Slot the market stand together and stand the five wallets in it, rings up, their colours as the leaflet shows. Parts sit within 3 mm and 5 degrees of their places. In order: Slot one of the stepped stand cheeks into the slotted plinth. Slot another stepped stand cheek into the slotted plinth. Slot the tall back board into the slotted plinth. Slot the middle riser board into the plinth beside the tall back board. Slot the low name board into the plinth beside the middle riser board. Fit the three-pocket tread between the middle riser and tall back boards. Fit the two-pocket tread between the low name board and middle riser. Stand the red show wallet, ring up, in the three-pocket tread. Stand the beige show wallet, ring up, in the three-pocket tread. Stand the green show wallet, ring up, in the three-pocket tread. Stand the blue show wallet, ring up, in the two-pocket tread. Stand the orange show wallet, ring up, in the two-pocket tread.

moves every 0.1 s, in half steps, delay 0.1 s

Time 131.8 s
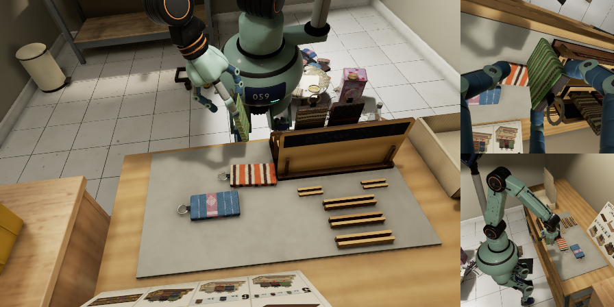C550 R493608382534594496592466482068t500458646i537521647m463521647e508492440

R605472522500548509500m505500499
R595476520498544505500i494500500
R587480517497542503500
R579482514497538503500m506500499
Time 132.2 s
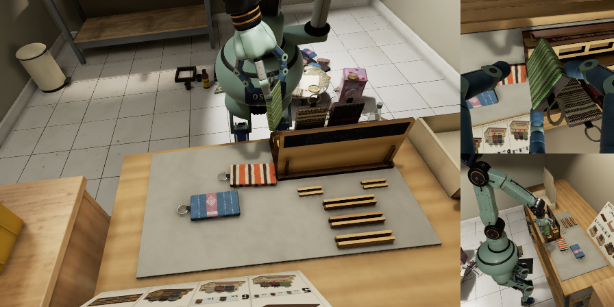C550 R513603386524596487584472454068t500458646i537521646m463521647e519487461

R571484511496532502500
R566486509496530500500i494499499m506499499
R561488507496528500500
R558490506497526499500
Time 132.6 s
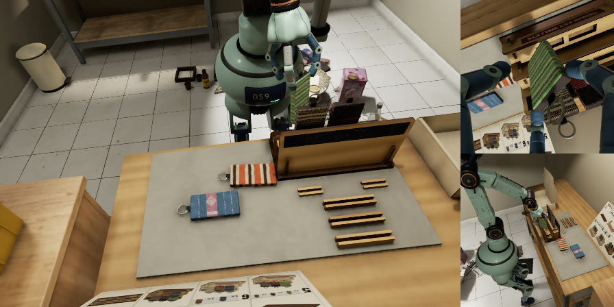C550 R531599389516596477568473431068t500458646i537521647m463521647e517487474

R554490506497524499500
R553490504496524500500
R553490504496524500500
R554492503495524498500m506499499
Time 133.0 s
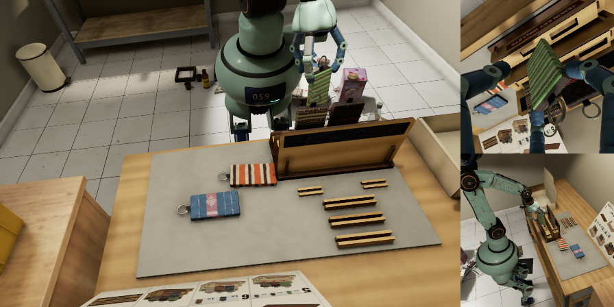C550 R544596390510595472554471421068t500458646i537521647m463521647e512487476

R556492503495522498500i494499498
R560492501495524498500
R568492499492526497500
R576494493492526497500i494499499
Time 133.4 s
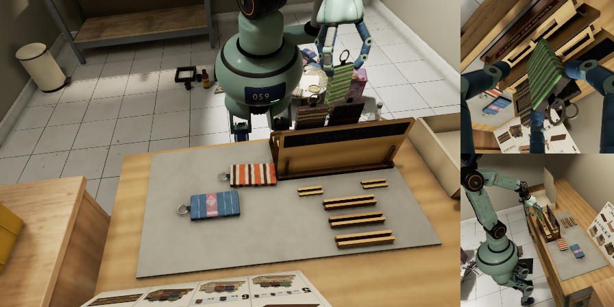C550 R556595391504594466539467414068t500458646i537521646m463521646e510487470

R581498484492528497500
R573508462491528495500
R558518444491526495500
R526520446494518496500i494499500
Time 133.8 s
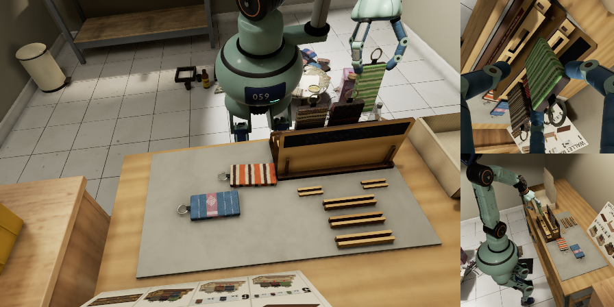C550 R573594387498592460520461410068t500458646i536521646m463521646e518488458

R499516459495510498500
R490508478497506497500
hold
hold
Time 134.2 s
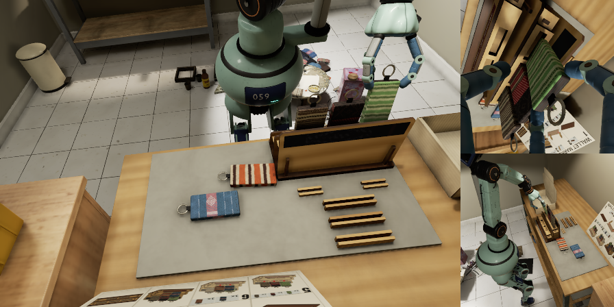C550 R575598378495590457510458410068t500458646i537521647m464521646e526489451

hold
hold
Ri493499499
R499500498
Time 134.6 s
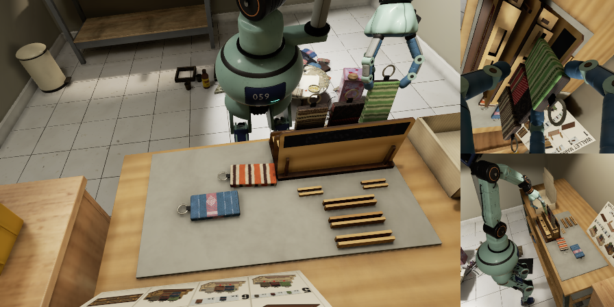C550 R575598378496590457510458410068t500458646i536521647m463521646e525489451

R498502496501498502500
R500504496m507498499
R500506496
R499510498
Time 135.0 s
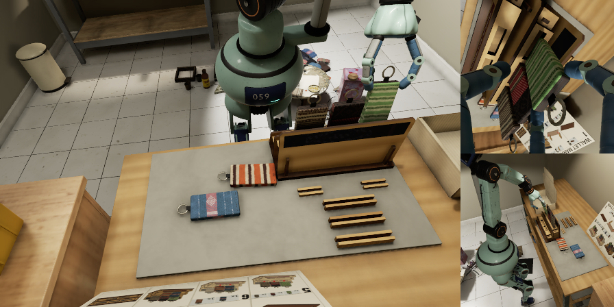C550 R575598377495590458511458410068t500458646i536521647m463521646e526489450

R498510501
R500508500
R503504503
R507502506
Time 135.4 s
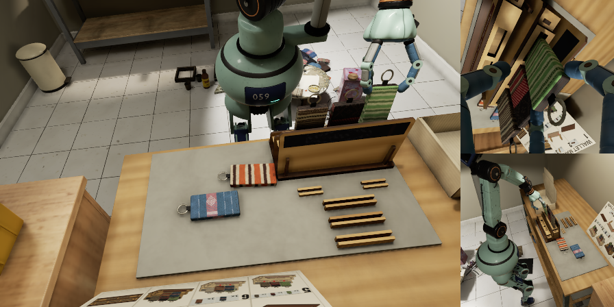C550 R575600377495590458511458410067t500458646i536521647m464520646e527490449

R508502507m506499500
R507502506
R503504501
R499506494m507500499
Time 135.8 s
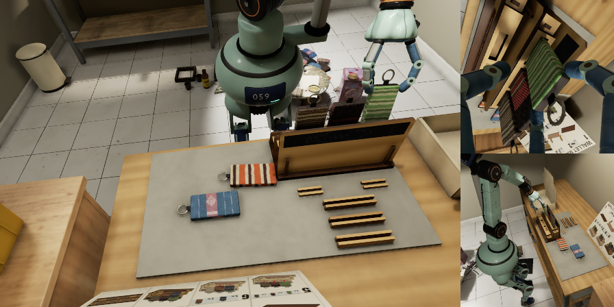C550 R576601378495590458511458410067t500458646i536521647m464521647e528490449

R497508484
R498508477
R500506476
R500506480
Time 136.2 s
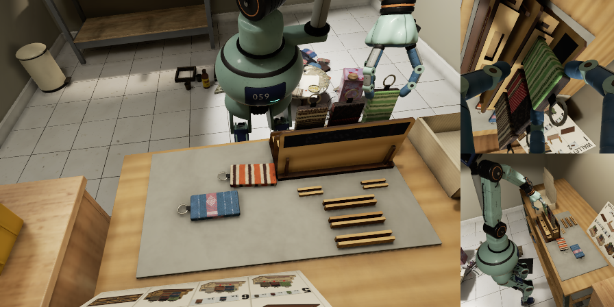C550 R576603375495590458511458410067t500458646i536521647m464521647e529490447

R501504482
R500504487
hold
R499502498m506499498
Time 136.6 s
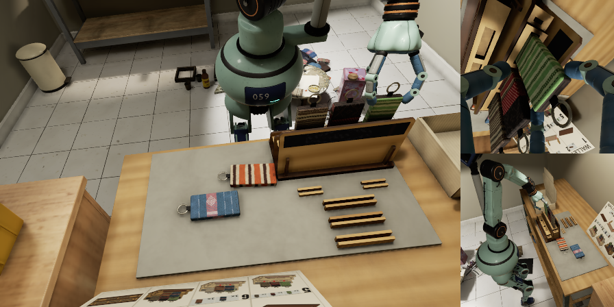C550 R576604371495590458511458410068t500458646i536521646m464521647e531491445

hold
Ri494498500
Rt500493500i501501500m500503499
Ri502502500m499504500
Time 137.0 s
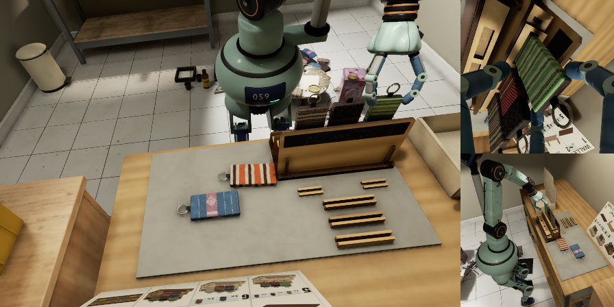C550 R576604371495590458511458410068t500458646i536522646m464521646e531491445

R501500502i503502500m498504500
R501500502m498503500
Ri503501500m498502500
Rm497500501
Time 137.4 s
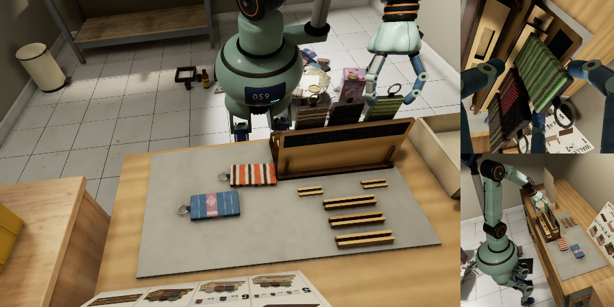C550 R576604371495590458511458410078t500452646i539524647m461525646e531491445

Ri503500500
hold
R499498503i501500500m499499500
R499492503
R500484500
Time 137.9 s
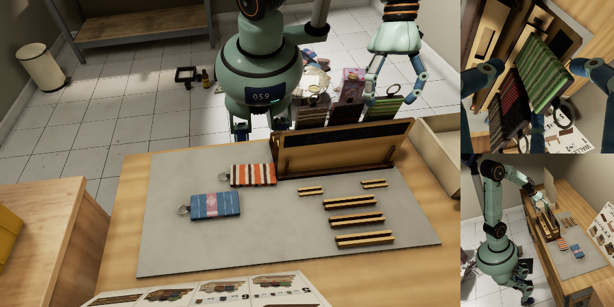C550 R576604371495590458511458410081t500452646i542524647m458525647e531491445

R500474500
R500472500
R500484500
hold
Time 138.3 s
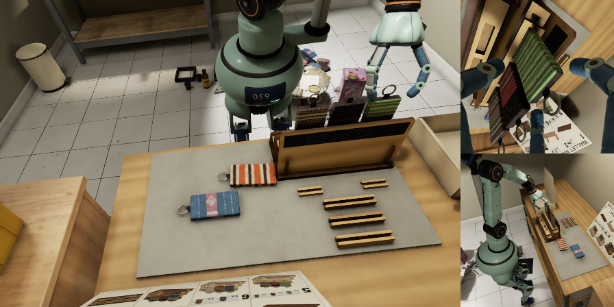C550 R576599371495590457511458410081t500452646i542524647m458524647e528490447

hold
R496496515500496500500t500495500i504503500m496502500
R487492535503492501500
R460490552507488501500m497502500
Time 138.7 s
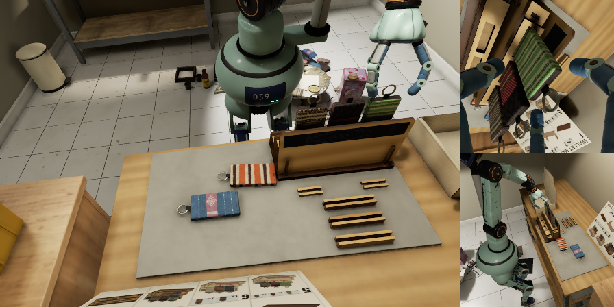C550 R576598372496590457512458410082t500451647i542524647m457524647e527490448

R431494556510482502500t500499500
R411502541510478502500i501500500
R402510521510474502500
R404512507507474506500
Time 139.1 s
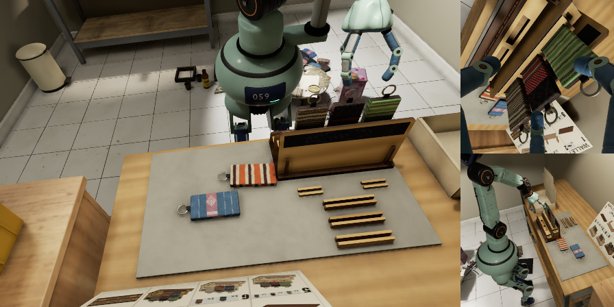C550 R563597383500593462525463410089t500447646i545527647m455526647e516487460

R409514498504474509500
R412516490502474510500
R416516486501474511500
R415518482500472513500
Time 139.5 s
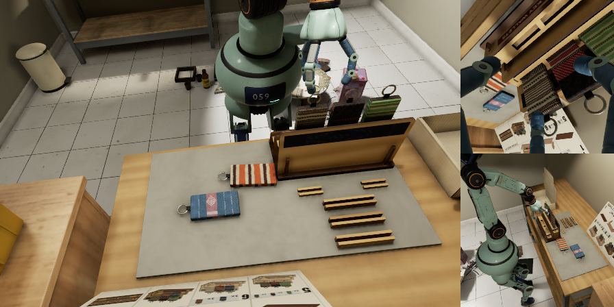C550 R542600383504594466544468416089t500447646i546526647m455526647e514487468

R415520478499472516500
R411522475498470519500
R407524470499466521500
R402526464499464522500
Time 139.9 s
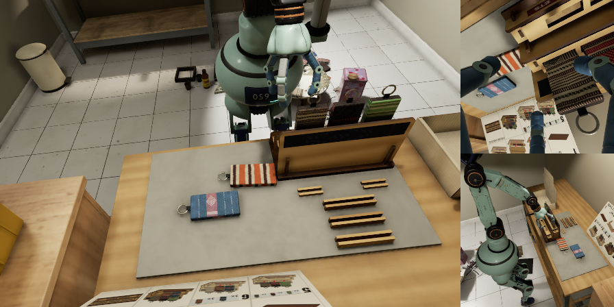C550 R526603379502594466561472426089t500447646i546526647m455526647e518487465

R397528459501464526500
R395532454505462529500
R396536451509462529500
R400538447512464530500
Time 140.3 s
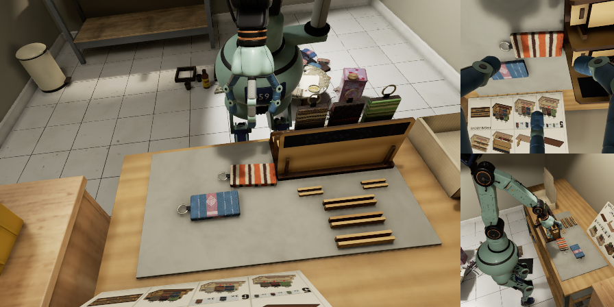C550 R501610370495594467585486449089t500447646i546526647m455526647e517489451

R402540442516464530500
R405542438520466528500
R412544435522468527500
R418548428525472526500
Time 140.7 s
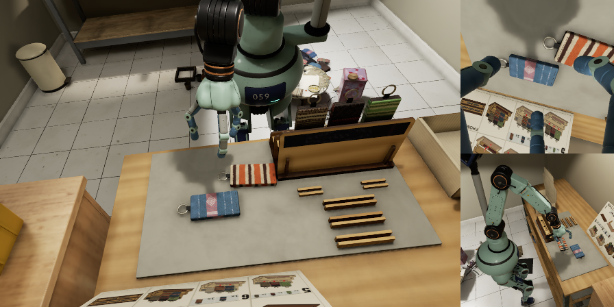C550 R480619358484596475596509474089t500447646i546526647m455526647e510496431

R426554422527474525500
R441556421526478523500
R458556423524482520500
R479546437517488514500
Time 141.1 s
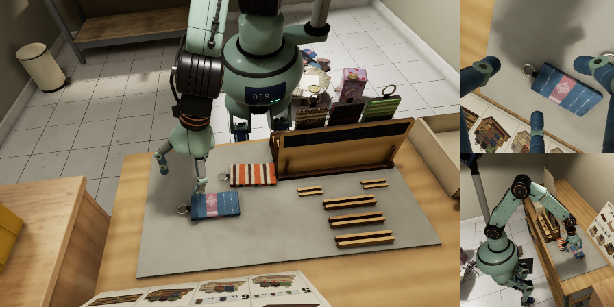C550 R463630342472595490596528498089t500447646i546526647m455526647e502511409

R493534457510492508500
R501518478
hold
R501500497
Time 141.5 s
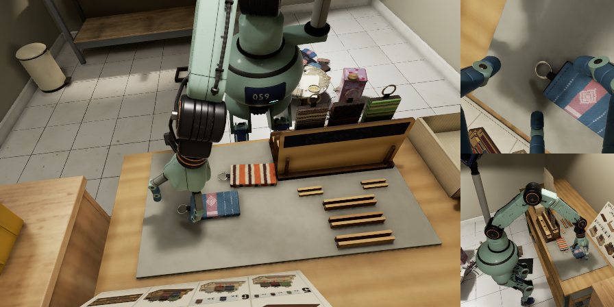C550 R460638333466594497594534507089t500447646i546526647m455526647e501522398

hold
R500502500
R498512501
R495520503501500502500
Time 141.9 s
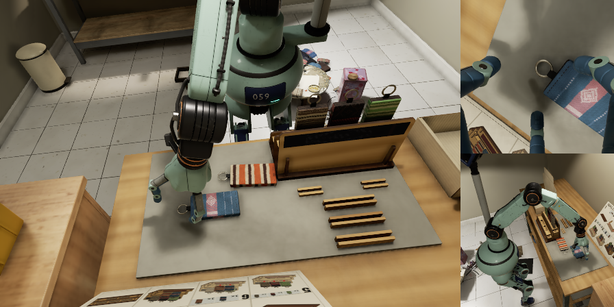C550 R460638333466594497594534507089t500447646i546526647m455526647e501522398

R496528500
R499532498
R500530500
R500524500
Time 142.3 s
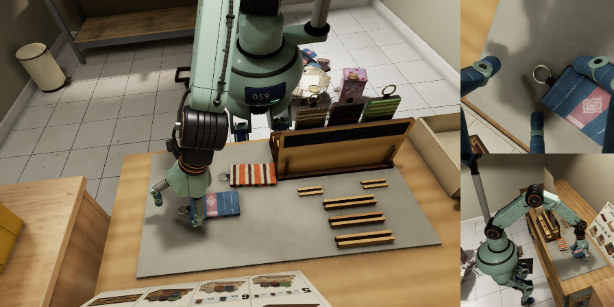C550 R460644333465594497594535507089t500447646i546526647m455526647e500525396

R500512500
hold
hold
R501504502t500511500i490495500m509495500
R503504501t500504500i495498500m505498500
